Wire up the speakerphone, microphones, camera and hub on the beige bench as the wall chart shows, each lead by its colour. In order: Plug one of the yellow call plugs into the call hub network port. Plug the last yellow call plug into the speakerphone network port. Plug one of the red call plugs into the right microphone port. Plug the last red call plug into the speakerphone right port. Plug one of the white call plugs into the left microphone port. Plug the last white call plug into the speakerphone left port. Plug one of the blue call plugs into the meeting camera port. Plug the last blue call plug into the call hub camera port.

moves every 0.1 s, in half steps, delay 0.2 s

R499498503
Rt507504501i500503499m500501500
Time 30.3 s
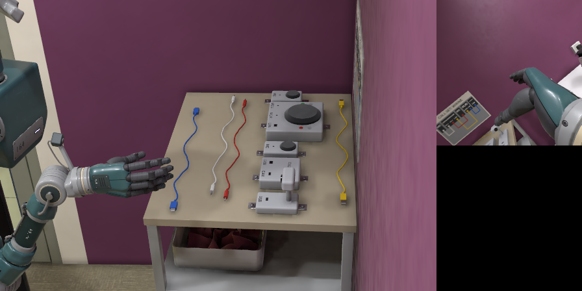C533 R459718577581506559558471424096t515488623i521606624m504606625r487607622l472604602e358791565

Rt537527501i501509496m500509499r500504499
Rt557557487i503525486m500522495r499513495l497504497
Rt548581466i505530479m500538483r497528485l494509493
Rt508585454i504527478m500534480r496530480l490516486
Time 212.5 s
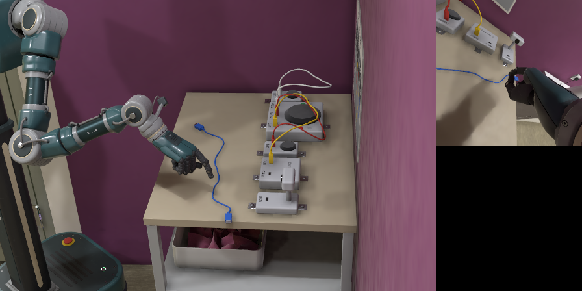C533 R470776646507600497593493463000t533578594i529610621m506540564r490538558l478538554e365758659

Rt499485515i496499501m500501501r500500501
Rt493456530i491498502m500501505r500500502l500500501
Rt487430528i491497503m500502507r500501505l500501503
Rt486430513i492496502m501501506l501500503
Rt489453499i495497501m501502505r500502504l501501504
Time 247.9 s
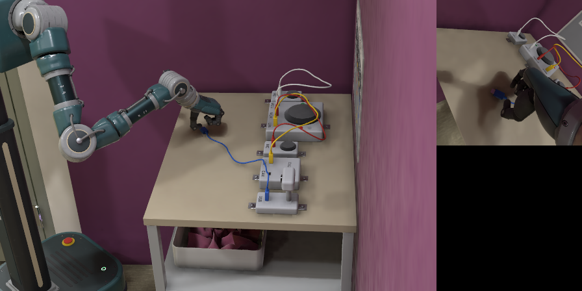C533 R479791729495599511589500545018t516524607i517570608m506543574r490540566l478539559e394760665

R496522501
hold
R498502501
hold
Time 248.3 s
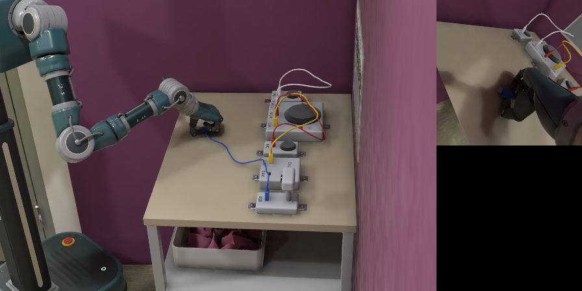C533 R478796730495599512589499546018t516524607i517570608m506543574r490540566l478539559e392761666

Rt501500500
Rt501503500i500497500
Rt501505500i501495500
Ri501495500
Ri500495500
Ri500495500
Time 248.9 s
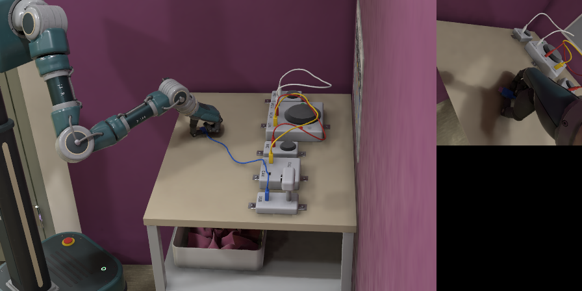C533 R478796730495599511589499546012t517528606i518566608m506543574r490540566l478539559e392761666

Rt500502500i501495500
Rt500503500i501495500
Rt500504500i501495500
Rt500500499i500499499
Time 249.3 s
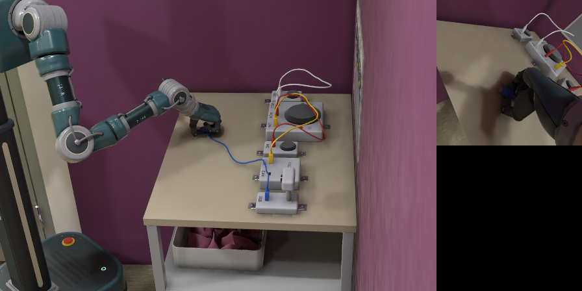C533 R478796730495599511589499546007t517530606i518560608m506543574r490540566l478539559e392761666

Rt500502498i500497497m500500498r500500498l501500498
Rt501505497i501495496m500500497r500500497
Rm500500497r500500497l501500497
Ri501493498m500500497r500500497
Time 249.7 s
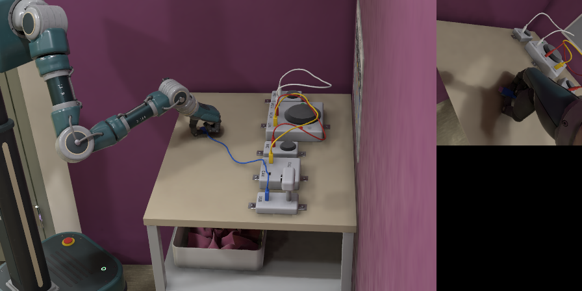C533 R478797730495599511589499546006t518531606i518560607m506544572r490540564l479539558e392761666

Rt500504498m500500497r500500497l501500498
R498500501m500500497r500500497l500500498
hold
Ri501493497m500500497r500500497l500500498
